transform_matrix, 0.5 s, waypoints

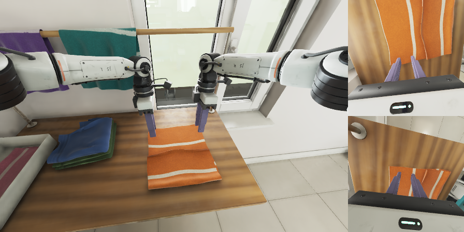R 548 -111 51, -17 4 -98, -98 -13 16, 36. L 523 89 50, -15 -8 -99, -98 -12 16, 36. Base. Head 0 42. Camera 154 0 466, 74 0 -67, 0 -100 0
right matrix: 0.121 -0.978 -0.170 0.548 -0.991 -0.129 0.036 -0.111 -0.057 0.164 -0.985 0.051; gripper: 0.036
left matrix: 0.128 -0.980 -0.154 0.523 -0.990 -0.118 -0.076 0.089 0.057 0.162 -0.985 0.050; gripper: 0.036
base: 0.000 0.000 0.000
head: 0.000 0.734

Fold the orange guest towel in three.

right matrix: 0.121 -0.993 -0.017 0.592 -0.992 -0.122 0.042 -0.105 -0.044 0.012 -0.999 0.038
left matrix: 0.119 -0.993 -0.002 0.567 -0.992 -0.118 -0.046 0.091 0.045 0.007 -0.999 0.038
head: -0.002 0.733
